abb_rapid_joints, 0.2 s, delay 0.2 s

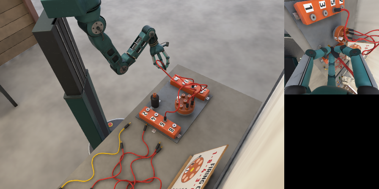R joints -38 10 116 -9 -110 111, 424 117 212, 36 -59 -72, -3 -78 63, 11, tips 0 -12 153, 15 9 151, -11 6 149. Torso joints 814. Base. Camera 352 -909 1180, -5 64 -77, 100 -1 -8
MoveAbsJ [-37.5,10.0,115.7,-8.8,-110.1,111.2], vmax, fine, tool0;
g_MoveTo 11.4;
Set_thumb [0.0,-11.8,152.8];
Set_index [15.1,8.7,151.1];
Set_middle [-11.0,6.4,148.7];
Set_torso [814.0];
Set_base [0.0,0.0,0.0];

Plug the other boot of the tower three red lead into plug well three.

MoveAbsJ [-32.4,28.3,82.0,0.7,-107.7,109.0], vmax, fine, tool0;
g_MoveTo 0.3;
Set_thumb [0.0,-7.6,150.9];
Set_index [-3.5,-2.6,139.1];
Set_middle [5.2,-2.6,138.4];
